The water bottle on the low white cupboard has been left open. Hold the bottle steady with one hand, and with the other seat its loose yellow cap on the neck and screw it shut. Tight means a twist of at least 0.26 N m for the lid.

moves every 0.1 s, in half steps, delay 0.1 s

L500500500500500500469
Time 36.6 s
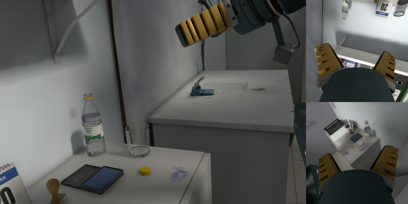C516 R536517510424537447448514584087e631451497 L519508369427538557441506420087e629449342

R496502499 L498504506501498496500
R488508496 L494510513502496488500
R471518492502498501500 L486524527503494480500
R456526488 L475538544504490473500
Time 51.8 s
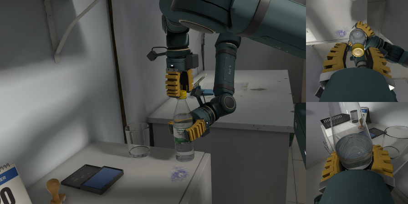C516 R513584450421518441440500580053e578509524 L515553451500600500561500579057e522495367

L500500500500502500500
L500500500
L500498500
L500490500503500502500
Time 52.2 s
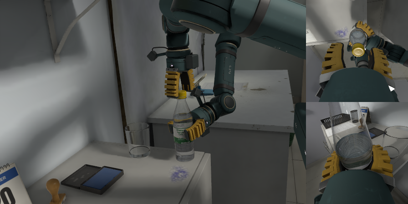C516 R513584450421518441440500580053e578509523 L516553451500600500562500579057e522495367

L501478498508500509500
L507456495516500518500
R498498499 L514440488521500525500
R497490500 L528444474524500527500
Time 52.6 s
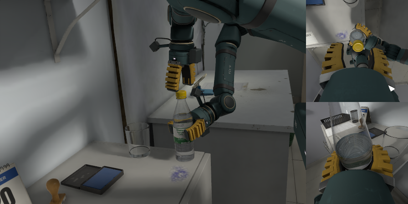C516 R513584450421518441440500580053e578509523 L516546450490599508562499579057e524491364

R494480508 L541460461527500527500
R489476530 L549470452527500527500e553454414
R484478552 L550478453524500527500e555460424
R481488575 L537486466518500519500
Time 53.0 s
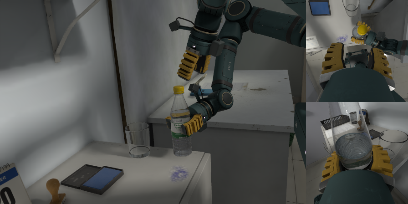C516 R511580455421518441440500580052e582505525 L527537441468590529562497578057e537477344

R477494589 L525492479511500512500
R473500591 L509496492
R465500589
R454500581
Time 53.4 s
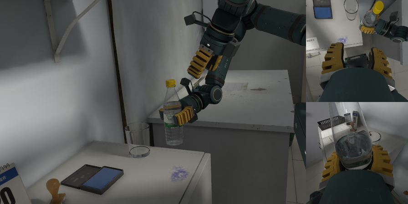C516 R505580475421518441440500580052e588504529 L530536438463587534562496578057e542475339

R443498572
R429498561
R420498549
R411498531
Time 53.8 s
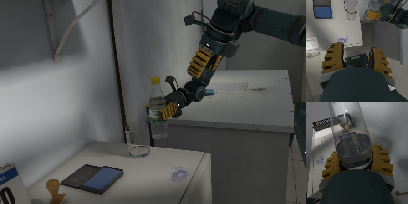C516 R493580487421518441440500580052e586506528 L530536438463587533562496578057e542475339

R408498519 L501500498
R409498499
R410496485
R411496467
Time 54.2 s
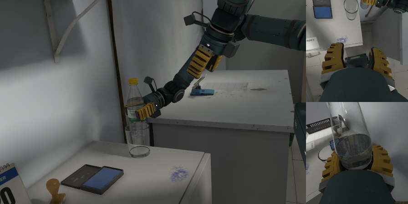C516 R470580489421518441440500580052e572515520 L530536438463587533562496578057e542475339

R415498456
R420498444
R425498440
R434498442
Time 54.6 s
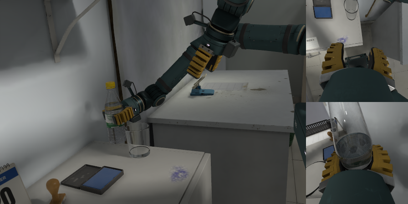C516 R453580479421518441440500580052e560523508 L530536438463587533562496578057e542475339

R441500445
R451506456
R464514471
R480516487
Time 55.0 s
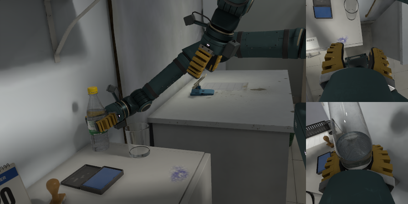C516 R442582470421518441440500580052e553530497 L530536438463587533562496578057e542475339

R492514494
R497508500
R500506500500500500528
R500502500
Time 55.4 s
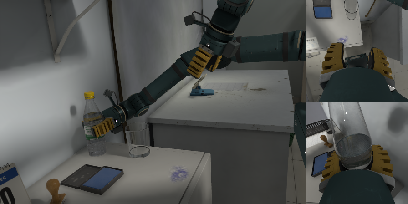C516 R441584469421518441440500580052e552533495 L530536438463587533562496578057e542475339

hold
hold
hold
hold
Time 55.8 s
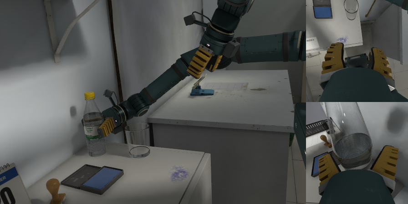C516 R441584469421518441440500580087e552533495 L530536438463587533562496578057e542475339

hold
hold
hold
hold
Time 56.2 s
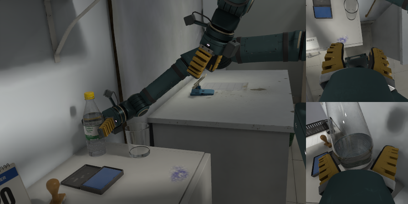C516 R441584469421518441440500580087e552533495 L530536438463587533562496578057e542475339

R508496506501500498500
R520488513504500495500
R536474526507500491500
R548462536511500486500
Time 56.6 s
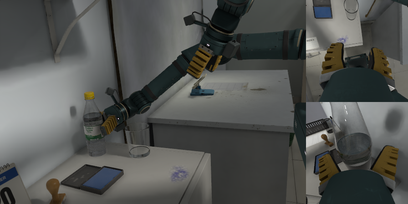C516 R445582472422522442440500580087e555526500 L530536438463587533562496578057e542475339

R551452538512500484500
R550450537511500483500
R550448537512500482500
R543448532511498483500
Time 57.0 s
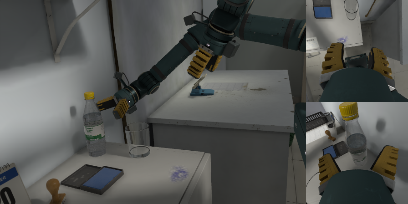C516 R455572480424534445441500581087e561511505 L530536438463587533562496578057e542475339

R531458525510498487500
R520474513506498492500
R509490507
R503496502
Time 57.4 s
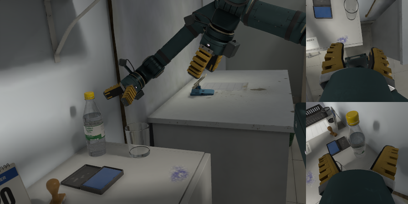C516 R461565484428544446440500580087e566496504 L530536438463587533562496578057e542475339

hold
hold
hold
hold
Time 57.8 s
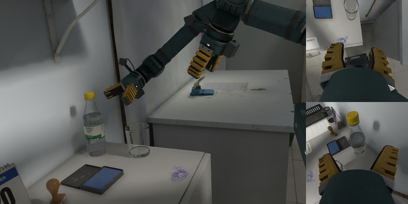C516 R461565484428544446440500580087e566496504 L530536438463587533562496578057e542475339

hold
hold
hold
hold
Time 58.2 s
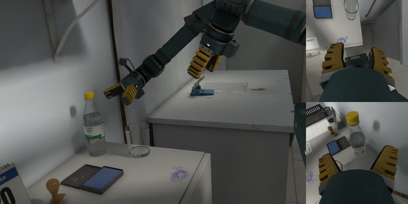C516 R461565484428544446440500580087e566496504 L530536438463587533562496578057e542475339

done
